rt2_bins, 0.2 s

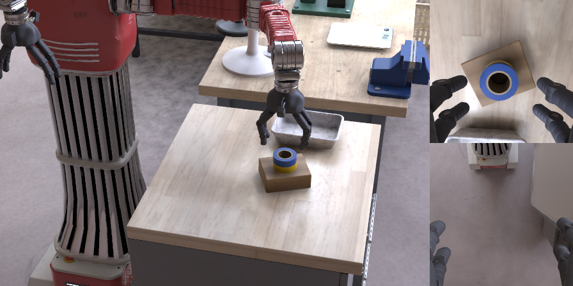R 466 72 291, 0 0 -100, 0 100 0, 126, tips 18 -74 147, 18 74 147, -18 74 147, -18 -74 147. L 386 723 129, 5 0 -100, 0 -100 0, 81, tips 18 49 146, 18 -48 146, -18 -48 146, -18 48 146. Camera 1896 964 1171, -79 -22 -57, -25 97 -3

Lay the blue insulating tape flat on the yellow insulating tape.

0 128 128 128 128 128 128 0 128 128 128 128 128 128 128 128 128 128 128 128 118 115 153 128 128 128 73 128 128 128 128 128 128 128 128 128 128 128 128
